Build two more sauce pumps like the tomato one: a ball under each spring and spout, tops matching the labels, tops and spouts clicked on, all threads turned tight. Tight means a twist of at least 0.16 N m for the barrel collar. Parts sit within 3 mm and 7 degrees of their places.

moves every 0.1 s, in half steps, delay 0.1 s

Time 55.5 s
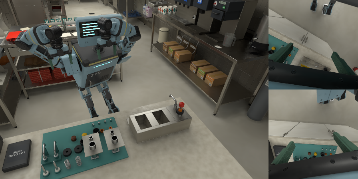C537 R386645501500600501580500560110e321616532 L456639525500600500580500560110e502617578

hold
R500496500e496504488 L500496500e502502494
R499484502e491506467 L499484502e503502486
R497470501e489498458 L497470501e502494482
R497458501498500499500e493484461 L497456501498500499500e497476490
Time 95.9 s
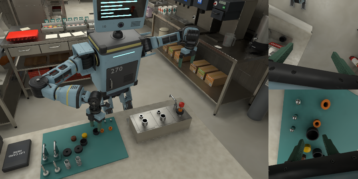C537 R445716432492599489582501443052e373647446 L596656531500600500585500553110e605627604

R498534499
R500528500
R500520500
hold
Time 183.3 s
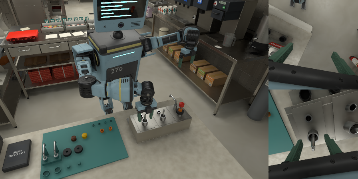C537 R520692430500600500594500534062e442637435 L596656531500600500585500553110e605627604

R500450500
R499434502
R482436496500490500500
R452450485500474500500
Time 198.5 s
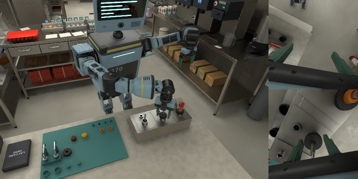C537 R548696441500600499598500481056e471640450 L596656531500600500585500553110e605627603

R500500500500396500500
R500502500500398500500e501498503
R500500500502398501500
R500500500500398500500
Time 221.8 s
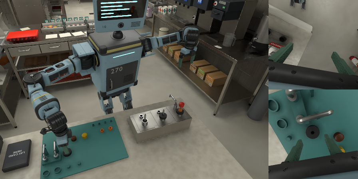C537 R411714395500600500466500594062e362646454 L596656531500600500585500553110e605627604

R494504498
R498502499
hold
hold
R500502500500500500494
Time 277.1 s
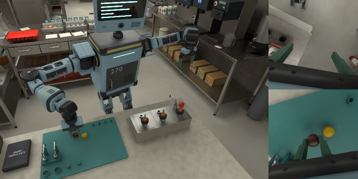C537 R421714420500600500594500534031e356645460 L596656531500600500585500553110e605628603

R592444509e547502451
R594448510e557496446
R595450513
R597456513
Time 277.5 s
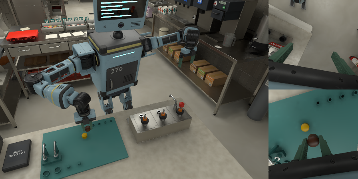C537 R441703422499600500594501534031e369645449 L596656531500600500585500553110e605627604

R600454512
R598454511
R598456511e585486458
R600458512e590482462
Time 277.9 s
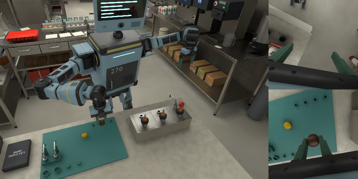C537 R463693425499600500594501534031e387644438 L596656531500600500585500553110e605627604

R600460512e594482468
R602462513
R602460513
R602462513
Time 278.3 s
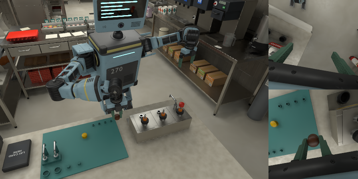C537 R485684428499600500594501534031e409640432 L596656531500600500585500553110e605627604

R600464512
R602466513
R602468513e600474510
R603470513e600472516
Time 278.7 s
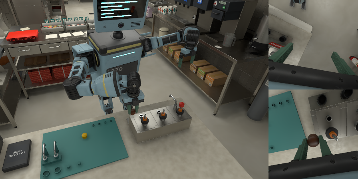C537 R507676431499600500594501534031e432635433 L596656531500600500585500553110e605627604

R603474513e601478525
R606476512e604482535
R606478512e605480546
R603490513
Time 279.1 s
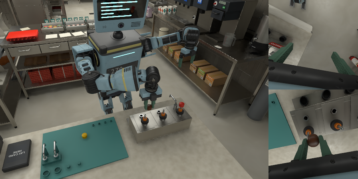C537 R530671434499600500594501534031e455630440 L596656531500600500585500553110e605627604

R598502511
R586514509
R557524506
R529528502
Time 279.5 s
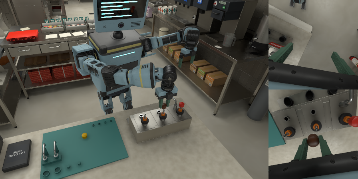C537 R549673437499600500594501534031e474630453 L596656531500600500585500553110e605627604

R510522497
R501512496
hold
R500502500
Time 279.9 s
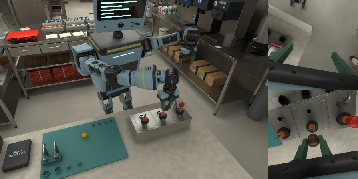C537 R550676436499600500594501534031e475632454 L596656531500600500585500553110e605627604

hold
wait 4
R498500499
hold
hold
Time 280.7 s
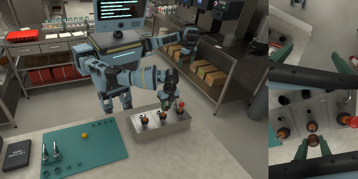C537 R550676436499600500594501534031e475632454 L596656531500600500585500553110e605627604

hold
R496504511
R492510523
R493516521
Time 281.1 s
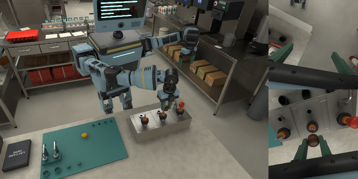C537 R549677438499600500594501534031e473633452 L596656531500600500585500553110e605627604

R495520515
R497522508
R499518502
R500516500
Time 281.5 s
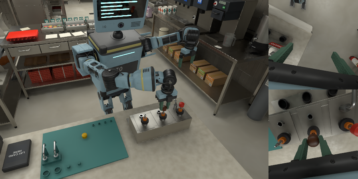C537 R548681441499600500594501534031e472636450 L596656531500600500585500553110e605627604

R500514500
R500518500
R500522500
hold
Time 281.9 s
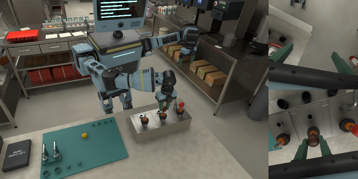C537 R548682441500600499594500534031e472636450 L596656531500600500585500553110e605627604

hold
R498510499e497498497
R498502499
R498500499
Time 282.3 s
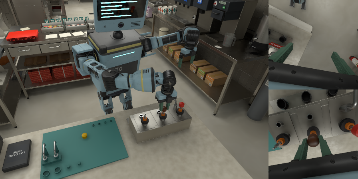C537 R548682441500600500594500534031e472635450 L596656531500600500585500553110e605628603

hold
R500498500
hold
hold
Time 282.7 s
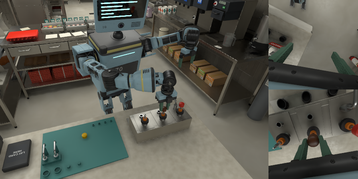C537 R548682441500600500594500534031e472635450 L596656531500600500585500553110e605627604

hold
hold
R500500500500500500517
hold
hold
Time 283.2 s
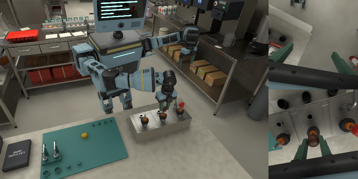C537 R548681441500600500594500534041e472635450 L596656531500600500585500553110e605627604

hold
R500490500
R500468500
R482454498
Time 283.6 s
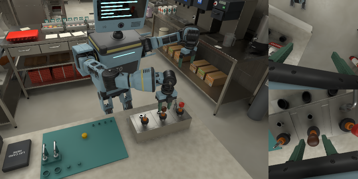C537 R548680440499600500594501534048e472633451 L596656531500600500585500553110e605627604

R451456495
R421472489
R403492487e401500444
R393510485e393508447
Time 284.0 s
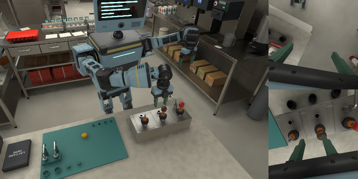C537 R536672439500600499594500534048e457631441 L596656531500600500585500553110e605627604

R393518485e391516455
R395524486e394520464
R394528488
R392530487
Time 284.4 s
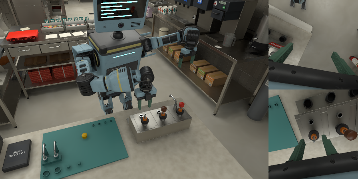C537 R513676436500600499594500534048e433635433 L596656531500600500585500553110e605627604

R393534485
R395536486
R397536487
R398536487e395514514
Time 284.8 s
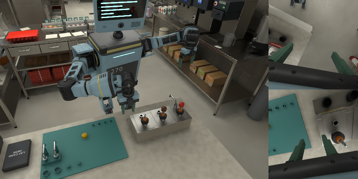C537 R490683433500600500594500534048e410640432 L596656531500600500585500553110e605627604

R398536487e397512521
R398540487e399514528
R398544487e401516533
R401540486500500500500e403512540
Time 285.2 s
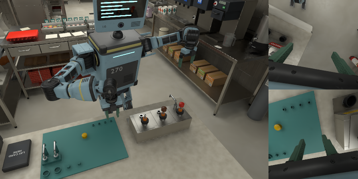C537 R467691430500600500594500534048e388643438 L596656531500600500585500553110e605627604

R400542488e409510546
R402544489e416506551
R403550487
R409552487
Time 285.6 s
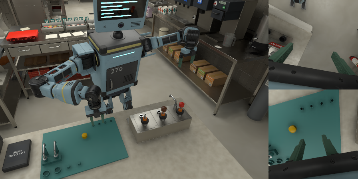C537 R445701427500600500594500534048e368645449 L596656531500600500585500553110e605627604

R419550488
R437544492
R459536496
R480524497
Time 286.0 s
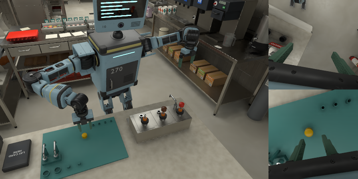C537 R430711424500600500594500534048e359645457 L596656531500600500585500553110e605627604

R492514497
R498508499
hold
hold
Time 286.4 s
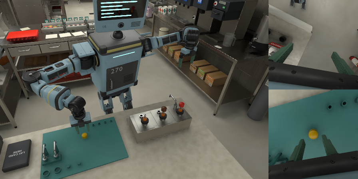C537 R428714424500600500594500534048e359645457 L596656531500600500585500553110e605627604

hold
R500516500500500500494
R500532500
R500540500
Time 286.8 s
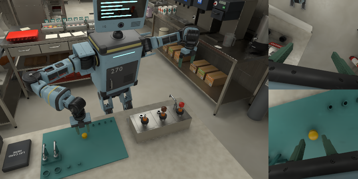C537 R428717424500600500594500534042e359646457 L596656531500600500585500553110e605627604

R500538500
R501532498
R500522500
R500512500
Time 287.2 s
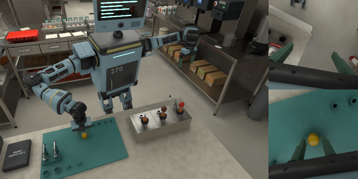C537 R428724424500600500594500534042e360648456 L596656531500600500585500553110e605627604

hold
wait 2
R500498500500500500460
R500500500500500500460
R500500500500500500460
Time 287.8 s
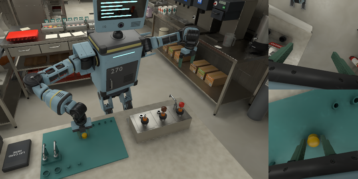C537 R428725424500600500594500534034e360648456 L596656531500600500585500553110e605627604

hold
hold
hold
R500490500
R504480501
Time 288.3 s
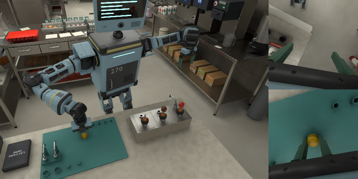C537 R428724424500600500594500534031e360648456 L596656531500600500585500553110e605627604

R523468500
R547458500
R572448500
R587444501e558496450
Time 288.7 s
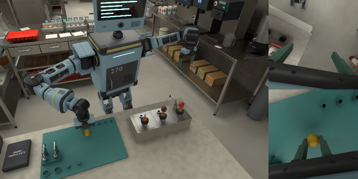C537 R437715424500600500594500534031e365648452 L596656531500600500585500553110e605627604

R593442501
R593442501
R595444502
R595446502
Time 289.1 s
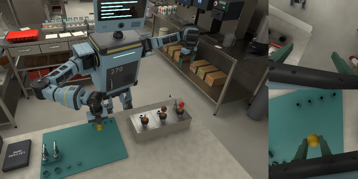C537 R458703425500600500594500534031e382647441 L596656531500600500585500553110e605627603

R597446502
R597446502
R597450502e594476474
R597450501
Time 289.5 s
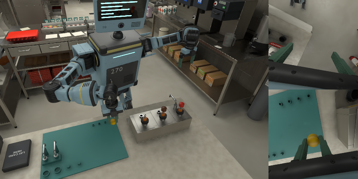C537 R479691425500600500594500534031e402643433 L596656531500600500585500553110e605627603

R597450501
R597452501
R599454501
R599458503
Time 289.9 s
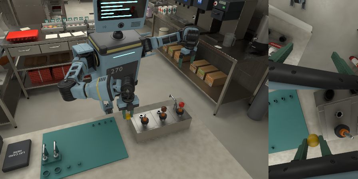C537 R501680426500600500594500534031e424638432 L596656531500600500585500553110e605627603

R595466502
R587474501e586476520
R563490501e562484518
R540502499
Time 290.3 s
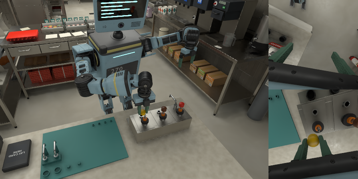C537 R519675426499600500594501534031e443633435 L596656531500600500585500553110e605627604

R520510498
R506508500
hold
hold
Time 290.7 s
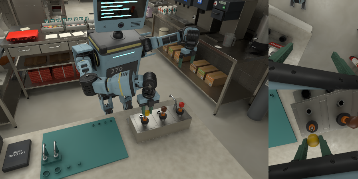C537 R521676426500600500594500534031e446634436 L596656531500600500585500553110e605627604

hold
R496504511
R493510521
R493516521
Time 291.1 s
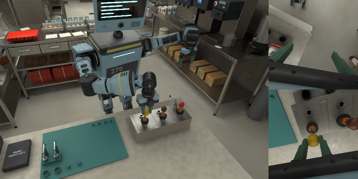C537 R521677428500600500594500534031e444635436 L596656531500600500585500553110e605627604

R495520513
R498522506
R499518502
R500514500
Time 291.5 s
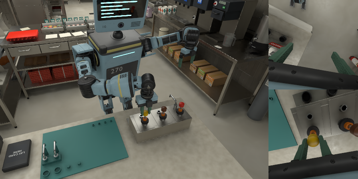C537 R520681430500600500594500534031e443637435 L596656531500600500585500553110e605627604

R500514500
R500518500
R500522500
hold
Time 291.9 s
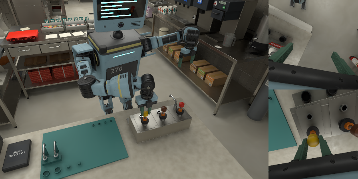C537 R520682430500600499594500534031e443638435 L596656531500600500585500553110e605627604

hold
R500510500
R500500500
R500498500
hold
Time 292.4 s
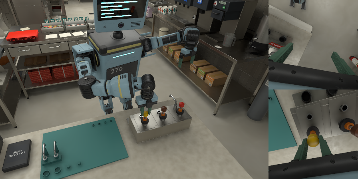C537 R520682430500600500594500534031e443638435 L596656531500600500585500553110e605627604

hold
hold
hold
R500500500500500500512
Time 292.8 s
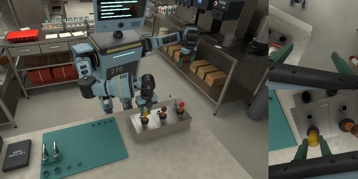C537 R520681430500600500594500534031e443638435 L596656531500600500585500553110e605627604

hold
hold
hold
R500498500
R500480500
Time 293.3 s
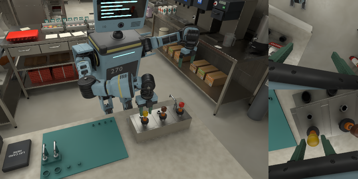C537 R520681430500600500594500534043e443638435 L596656531500600500585500553110e605627604

R494458498
R468452489e472472494
R438460478e443478486
R414480467e421494485
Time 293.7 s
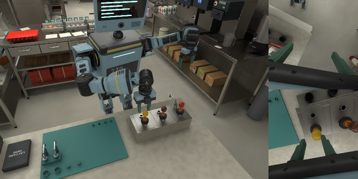C537 R513672428500600499594500534043e437633434 L596656531500600500585500553110e605627604

R401500463e407506486
R396510463e401510491
R398520466e404516496
R398522464e406516503
